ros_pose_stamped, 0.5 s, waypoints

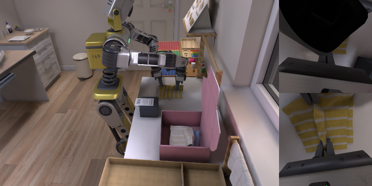R 407 105 31, -16 1 -99, 5 100 0, 9. L 300 109 64, 24 -2 -97, -5 -100 1, 2. Base. Camera 256 -1125 810, -8 83 -55, 100 5 -6
right_pose: {position: {x: 0.4069, y: 0.1049, z: 0.0309}, orientation: {x: -0.025, y: -0.997, z: -0.003, w: 0.080}}
right_gripper: {position: 0.0092}
left_pose: {position: {x: 0.3003, y: 0.1091, z: 0.0638}, orientation: {x: 0.992, y: -0.024, z: 0.122, w: 0.006}}
left_gripper: {position: 0.0019}
base: {forward: 0.0000, left: 0.0000, turn_left: 0.000}

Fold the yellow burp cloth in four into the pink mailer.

right_pose: {position: {x: 0.4117, y: 0.1002, z: 0.0627}, orientation: {x: -0.033, y: -0.996, z: -0.001, w: 0.080}}
right_gripper: {position: 0.0049}
left_pose: {position: {x: 0.3043, y: 0.1068, z: 0.0953}, orientation: {x: 0.992, y: -0.032, z: 0.124, w: 0.003}}
left_gripper: {position: 0.0006}
base: {forward: 0.0000, left: -0.0001, turn_left: 0.000}
